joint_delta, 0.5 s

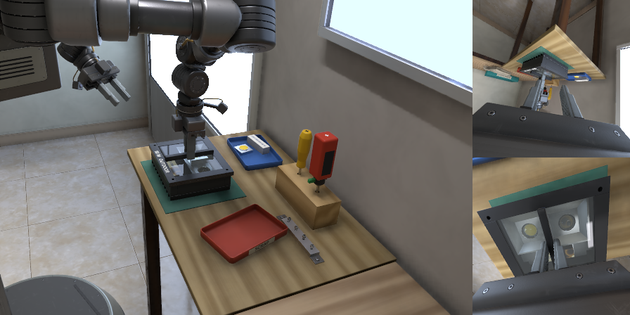R joints 89 34 -118 117 -64 -14 11, 422 -242 73, 0 0 -100, -36 -93 0, 12. L joints 57 43 -92 130 -22 -28 66, 381 27 149, 21 -79 -57, 97 26 0, 36. Torso joints 784. Base. Camera -219 -1026 658, 63 59 -50, 71 -70 6

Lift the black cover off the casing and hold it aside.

R522494512524480517543488 L499501500501501500499500 B500500500
